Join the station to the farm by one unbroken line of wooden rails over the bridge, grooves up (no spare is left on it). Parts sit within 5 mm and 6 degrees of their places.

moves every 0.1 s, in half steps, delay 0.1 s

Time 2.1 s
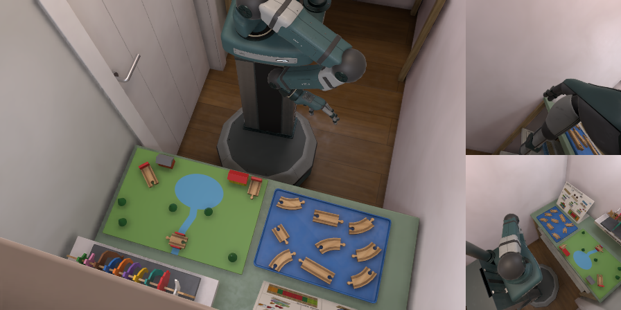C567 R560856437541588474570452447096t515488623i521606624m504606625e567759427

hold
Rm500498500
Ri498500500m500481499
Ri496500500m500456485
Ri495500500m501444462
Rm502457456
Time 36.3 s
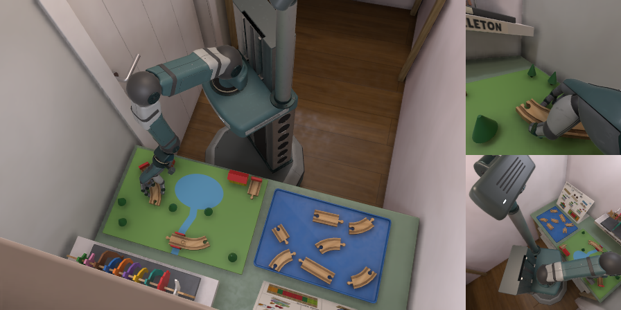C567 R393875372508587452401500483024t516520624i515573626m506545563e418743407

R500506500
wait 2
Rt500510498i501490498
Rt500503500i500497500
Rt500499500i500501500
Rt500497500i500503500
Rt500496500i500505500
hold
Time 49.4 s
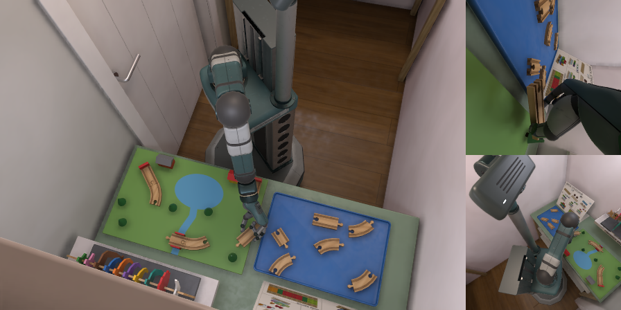C567 R482867328454569444577500436024t515520624i516573625m506545563e480741385

R398500507499522502500
R416504503500518500500
R439510502500514500500t501511498i501489498
R463516500500508500500t501510499i500490499
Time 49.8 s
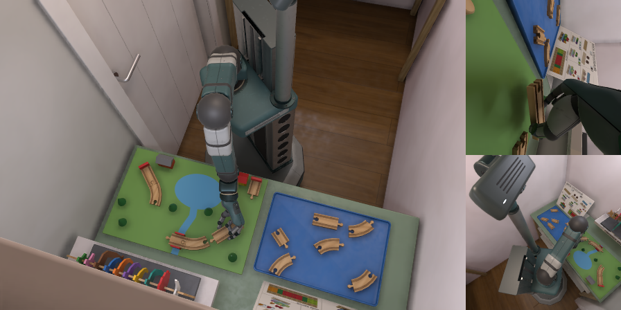C567 R461868330446569452566500425024t515520624i516573625m506545563e469741385

R482516499t501506499i500495499
R494514500m500500501
R498508501
R498502499500500500500
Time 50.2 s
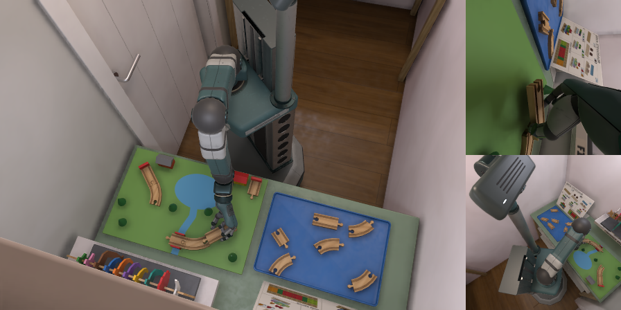C567 R456871330444569454563500422025t515519624i515574625m506545563e466744383

Ri501493499m500500501
Rt501508499i501492499
Rt501510499i501490499m500500499
Rt501512498i501488498
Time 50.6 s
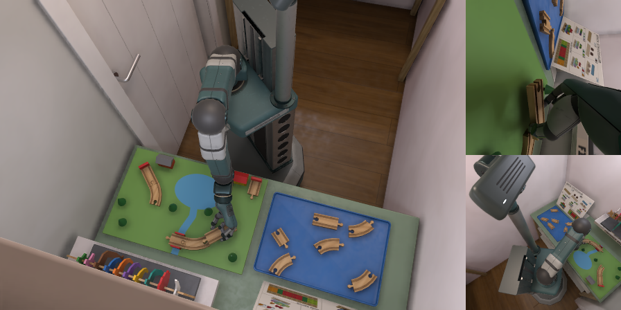C567 R456872330444569454563500422025t515519624i515574625m506545564e466745383

R501500502502500501500t500513498i501487498
Rt500509499i501492499
Rt500506499i500494499
R500506500m500500501
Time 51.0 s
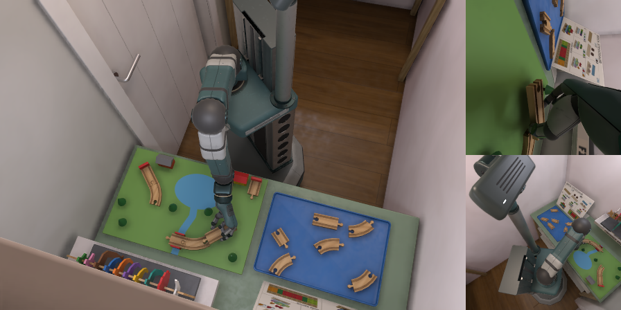C567 R456872330444569455563500422025t515519624i515573626m506545563e466744383

R500510500
R500512500i501494499
R500512500499498502500
R500508500
